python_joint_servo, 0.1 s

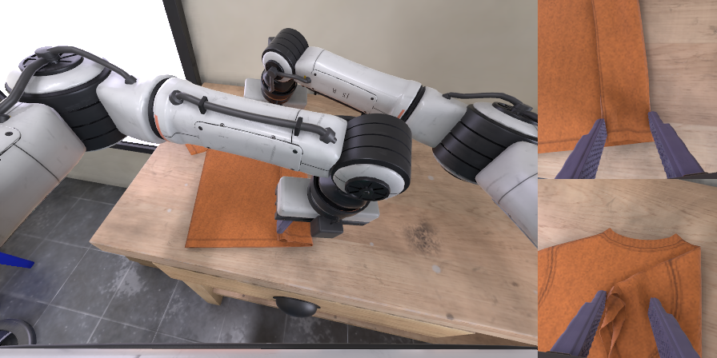R joints 78 9 -77 69 -122 77 61, 638 5 189, 42 12 -90, 0 -99 -13, 56. L joints 90 -4 -92 104 80 -100 -74, 340 -55 189, 21 14 -97, 0 -99 -14, 56. Torso joints 347. Base. Head 0 52. Camera 145 0 588, 62 0 -79, 0 -100 0
right.servo_j([1.370, 0.151, -1.337, 1.199, -2.135, 1.346, 1.058])
right.gripper.move(0.056)
left.servo_j([1.570, -0.067, -1.604, 1.814, 1.401, -1.738, -1.285])
left.gripper.move(0.056)
torso.move(0.347)
base.move(0.000, 0.000, 0.000)
head.move(0.001, 0.906)

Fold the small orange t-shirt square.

right.servo_j([1.370, 0.139, -1.339, 1.192, -2.138, 1.347, 1.064])
left.servo_j([1.571, -0.064, -1.602, 1.817, 1.401, -1.739, -1.285])
head.move(0.002, 0.906)
